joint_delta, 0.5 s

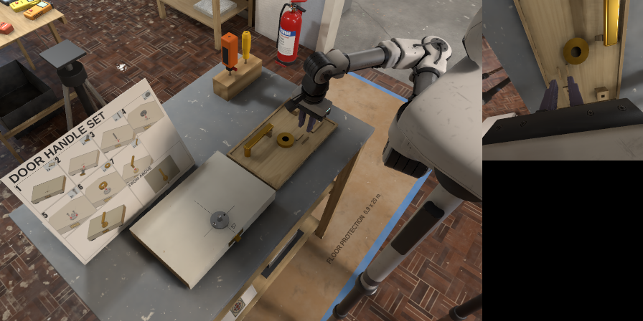R joints 68 92 -77 141 -79 96 -25, 541 13 82, 1 1 -100, 99 16 1, 20. Torso joints 608. Base. Camera 92 652 926, 45 -38 -81, -64 -77 0

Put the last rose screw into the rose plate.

R639503467456475488314500 T497
